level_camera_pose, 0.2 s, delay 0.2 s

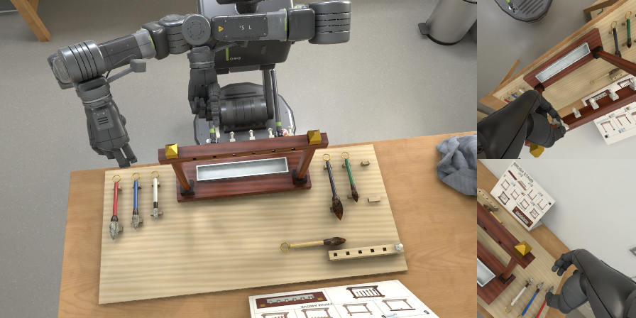R -270 766 371, 0 100 1, 28 1 -96, 40, tips 15 19 124, 24 75 125, 6 74 125, -10 40 66, -21 39 59. L -68 784 446, 17 12 -98, 12 -99 -10, 3, tips 16 -32 124, 16 -55 126, 7 -45 63, -10 -43 56, -22 -42 51. Base. Camera 1090, -1 91 41, 100 2 0
R433692343500600501528501404040t500500500i500500500m500500500r500500500l500500500 L483696362517512402512401490003t500500500i500500500m500500500r500500500l500500500 B500500500

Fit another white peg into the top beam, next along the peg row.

Ri500499500l499501500 L481701362510508401500400492000t502486496i502514495r500501500
